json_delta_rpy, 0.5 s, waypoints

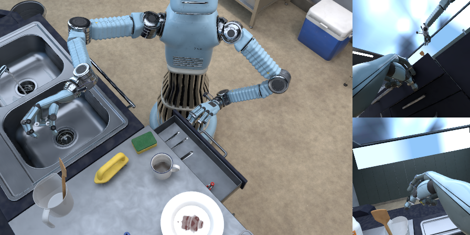R 724 -455 414, 82 19 -54, 41 -85 33, 44, tips 16 59 127, 26 119 127, 6 119 127, -9 63 72, -20 61 63. L 409 42 28, 65 -52 -56, -46 32 -83, 35, tips 16 -63 127, 26 -115 128, 7 -114 127, -10 -63 72, -21 -61 63. Camera 1256 -2 1430, -53 -2 -85, -8 100 3

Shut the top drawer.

{"right": {"position": {"x": 0.6, "y": -0.4, "z": -0.4}, "rotation": {"roll": 0.0, "pitch": 0.0, "yaw": 0.1}, "thumb": {"thumb_x": -0.2, "thumb_y": 0.4, "thumb_z": 0.6}, "index": {"index_x": 0.1, "index_y": 0.1, "index_z": 0.0}, "middle": {"middle_x": -0.1, "middle_y": -0.5, "middle_z": 0.2}, "ring": {"ring_x": -0.3, "ring_y": -0.4, "ring_z": -0.8}, "little": {"little_x": 0.5, "little_y": 0.0, "little_z": -0.2}}, "left": {"position": {"x": 74.9, "y": -71.5, "z": 0.0}, "rotation": {"roll": 0.3, "pitch": 0.3, "yaw": 0.0}, "grip": 0.33, "thumb": {"thumb_x": 0.1, "thumb_y": 0.0, "thumb_z": 0.0}, "index": {"index_x": 0.0, "index_y": -0.2, "index_z": 0.0}, "middle": {"middle_x": -1.3, "middle_y": -3.0, "middle_z": 0.3}, "ring": {"ring_x": -0.2, "ring_y": 0.0, "ring_z": -0.5}, "little": {"little_x": 0.7, "little_y": -0.1, "little_z": 0.3}}}
